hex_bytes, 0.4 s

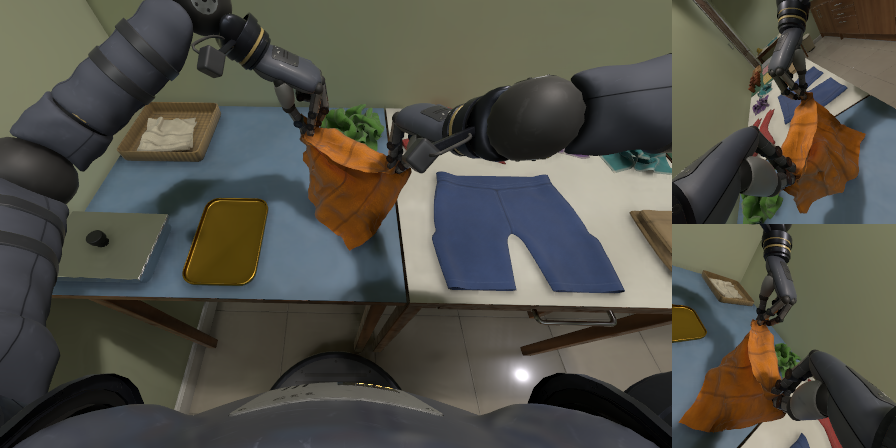R 105 330 335, -9 98 18, -43 -20 88, 0, tips 15 39 125, 25 49 125, 7 51 126, -10 43 56, -22 42 51. L -51 326 422, 9 100 1, -99 9 -6, 0, tips 14 -38 126, 24 -50 125, 6 -51 126, -10 -43 56, -22 -42 51. Base. Head 0 57. Camera 515, 0 84 54, 100 0 0

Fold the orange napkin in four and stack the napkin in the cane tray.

7BA8D16E27C684B6C8FFF80080080080080080080080080080080080080080080087D8B76A389A7A954EFFF800800800800800800800800800800800800800800800800800800800800
